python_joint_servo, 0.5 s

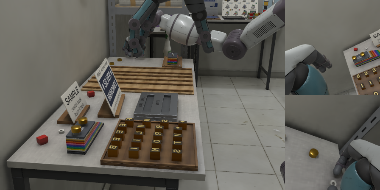R joints 62 35 2 69 25 -70 6, 857 -627 10, 2 0 -100, 94 -35 2, 14, tips 24 34 133, 26 83 135, 8 54 93. L joints 61 95 -24 127 72 -70 50, 580 468 291, 0 0 -100, -98 -20 0, 119, tips 22 14 152, 30 -130 154, 6 -130 154. Torso joints 441. Base. Camera 545 1114 415, 14 -93 -34, -99 -15 0
right.servo_j([1.078, 0.609, 0.038, 1.209, 0.428, -1.229, 0.113])
right.gripper.move(0.014)
right.move_thumb(0.024, 0.034, 0.133)
right.move_index(0.026, 0.083, 0.135)
right.move_middle(0.008, 0.054, 0.093)
left.servo_j([1.059, 1.661, -0.412, 2.215, 1.263, -1.229, 0.870])
left.gripper.move(0.119)
left.move_thumb(0.022, 0.014, 0.152)
left.move_index(0.030, -0.130, 0.154)
left.move_middle(0.006, -0.130, 0.154)
torso.move(0.441)
base.move(0.000, 0.000, 0.000)

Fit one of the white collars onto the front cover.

right.servo_j([1.072, 0.605, 0.038, 1.201, 0.426, -1.215, 0.112])
right.gripper.move(0.015)
right.move_thumb(0.024, 0.033, 0.133)
